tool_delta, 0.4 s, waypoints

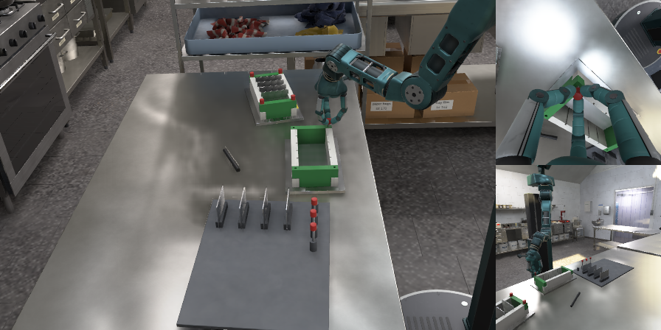R 201 853 1521, -3 100 0, 17 0 -99, 9, tips 0 -13 152, 10 6 152, -12 7 152. Base. Camera 953, -4 55 83, 100 6 0

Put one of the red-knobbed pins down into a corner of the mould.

R500500510500500500491t500518490i477487484m522485483 B500500500
